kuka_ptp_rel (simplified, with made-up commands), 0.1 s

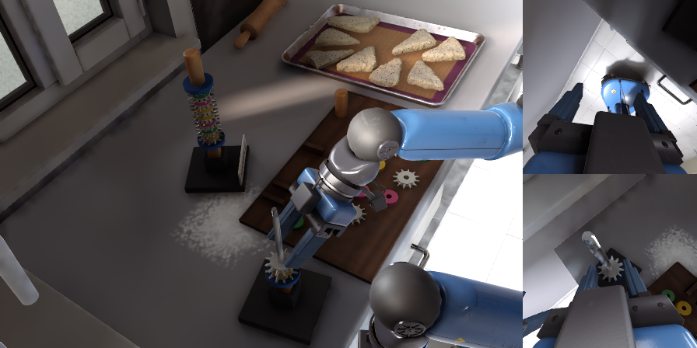R joints -28 25 87 3 -70 -5, 646 94 157, 57 36 -74, 53 -85 0, 48. L joints 6 11 104 0 -115 -6, 488 257 81, 0 0 -100, 0 -100 0, 94. Torso joints 789. Base. Camera 550 561 818, 17 -67 -72, -98 -14 -10

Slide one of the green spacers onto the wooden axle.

R: PTP_REL {A1 1.46, A2 -2.25, A3 2.61, A4 1.02, A5 -0.49, A6 -1.37}
L: PTP_REL {A1 0.01, A2 0.07, A3 -0.14, A4 0.00, A5 0.05, A6 -0.01}
